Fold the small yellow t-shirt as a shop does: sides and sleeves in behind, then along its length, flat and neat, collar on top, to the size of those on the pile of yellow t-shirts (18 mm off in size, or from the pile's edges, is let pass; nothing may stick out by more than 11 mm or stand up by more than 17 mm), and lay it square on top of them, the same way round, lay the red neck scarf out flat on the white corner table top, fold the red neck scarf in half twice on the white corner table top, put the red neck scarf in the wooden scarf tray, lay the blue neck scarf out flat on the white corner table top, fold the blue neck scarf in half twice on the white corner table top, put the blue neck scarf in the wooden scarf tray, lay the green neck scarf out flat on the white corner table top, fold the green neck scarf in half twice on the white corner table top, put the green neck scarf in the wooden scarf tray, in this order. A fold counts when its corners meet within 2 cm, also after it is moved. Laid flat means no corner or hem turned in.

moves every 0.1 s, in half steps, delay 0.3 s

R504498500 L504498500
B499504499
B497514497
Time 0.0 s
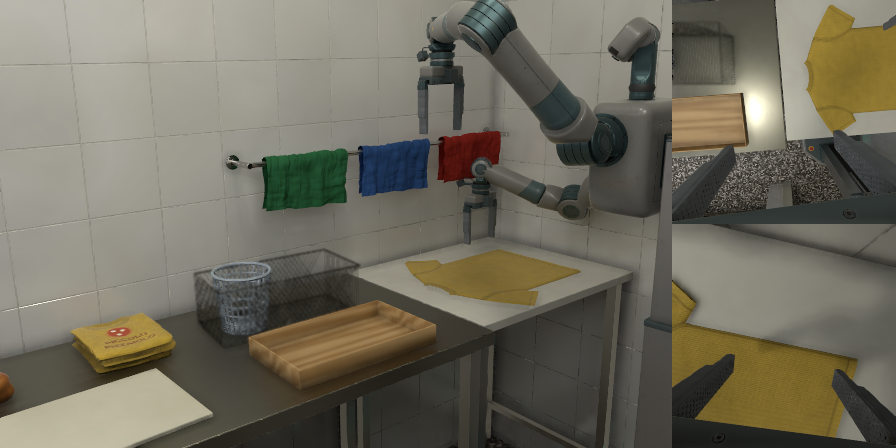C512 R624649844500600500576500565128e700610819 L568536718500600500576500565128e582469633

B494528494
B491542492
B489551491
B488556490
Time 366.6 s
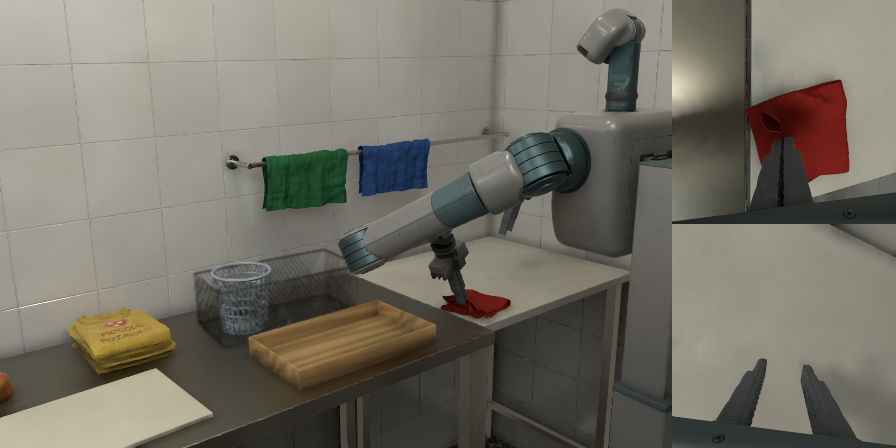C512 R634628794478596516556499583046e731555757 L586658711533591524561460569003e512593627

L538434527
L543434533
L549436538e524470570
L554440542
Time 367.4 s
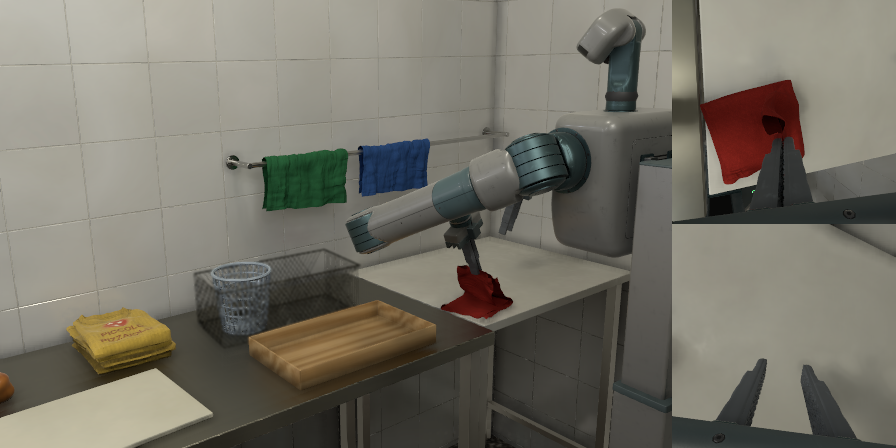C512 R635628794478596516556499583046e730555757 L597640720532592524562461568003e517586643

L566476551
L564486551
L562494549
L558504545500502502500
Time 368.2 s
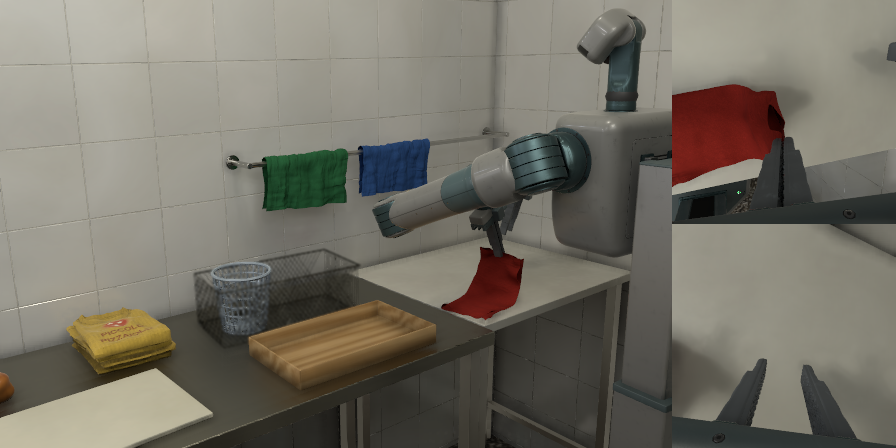C512 R635628794478596516556499583046e730555757 L619632738531592522563462568003e534582665

L534522523
L528524520
R500498496 L523522516
L517520513
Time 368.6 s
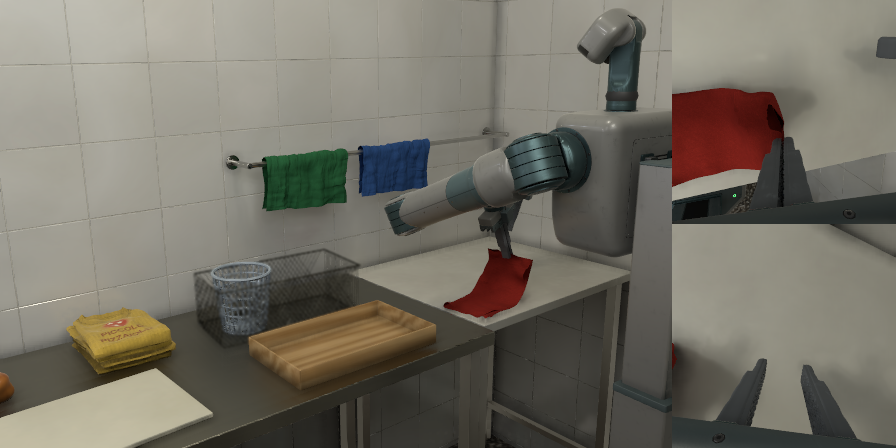C512 R635628794478596516556499583046e730555757 L626635744531593522564463567003e542583671

L513516509500500502500
L508510505
hold
L502500498
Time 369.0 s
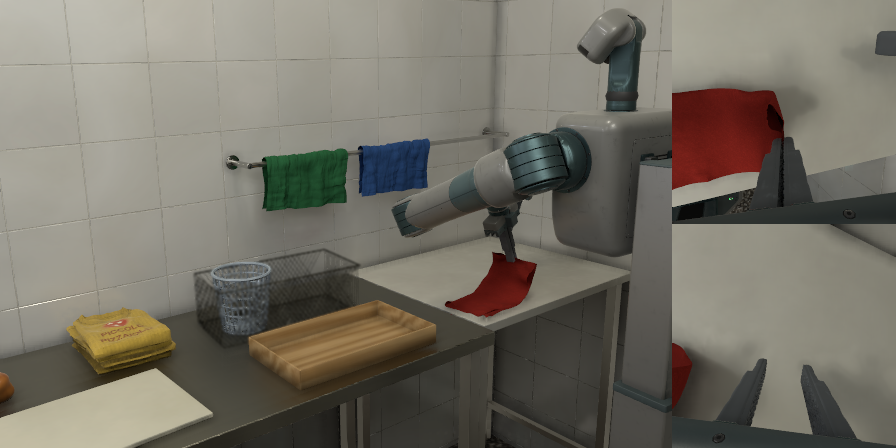C512 R635628794478596516556499583046e730555757 L629639746531593522564463567003e546585674

hold
hold
hold
L493492491502502498500
L487484485504502496500
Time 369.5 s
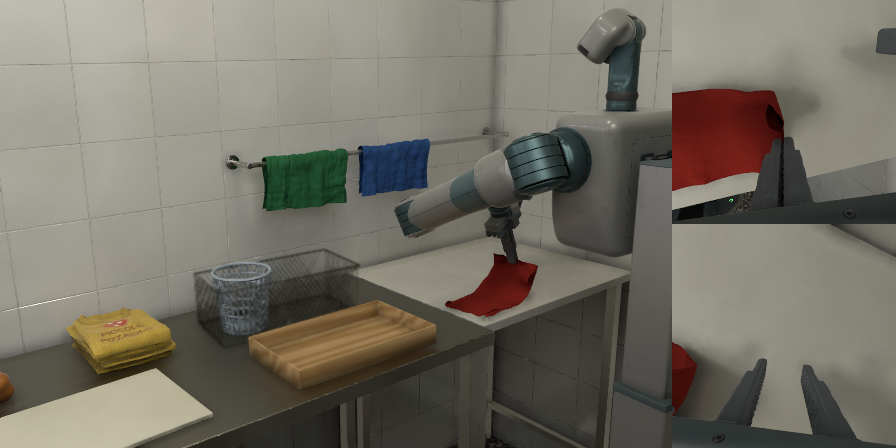C512 R635628794478596516556499583046e730555757 L631640747530593522564463567003e548585674

L478476478505502494500
L472470472507502491500
L467468467507502491500
L463470463507502491500
L458478459507502489500
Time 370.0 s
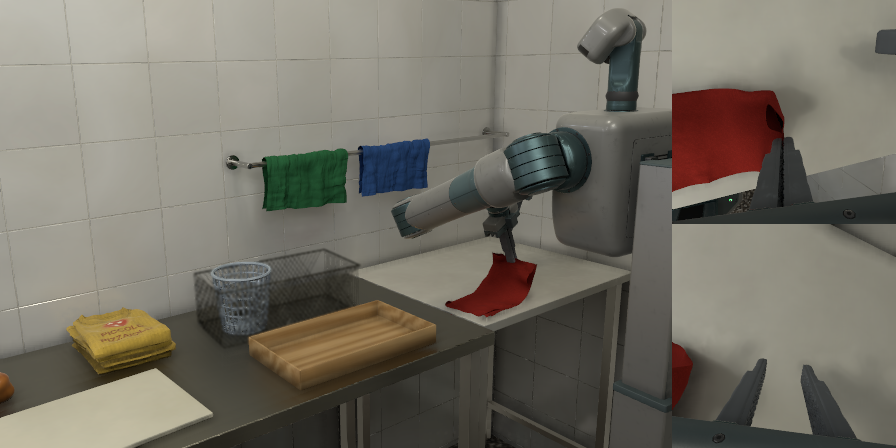C512 R635628794478596516556499583046e730555757 L629639746532592523564461566003e545585672

L454484456509502489500
L450490452511502487500e434514429
L447494448511502487500
L445494448511502487500
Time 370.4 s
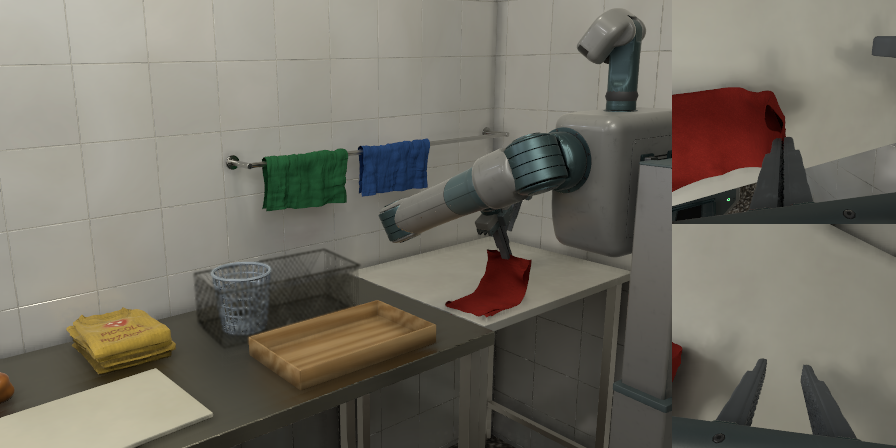C512 R635628794478596516556499583046e730555757 L623634741536589527563455564003e537586666

L445496448511502487500
L448500450511502487500
L450506454509502487500
L452514456509502489500
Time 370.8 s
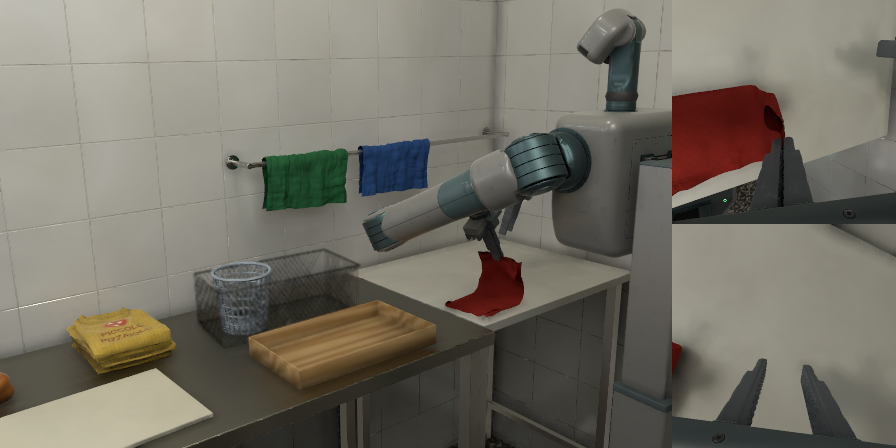C512 R635628794478596516556499583046e731555757 L615633733543585532560447560003e526589653

L456520459507500489500
L461526463507500489500
L465526467505500492500
L470526472505500492500
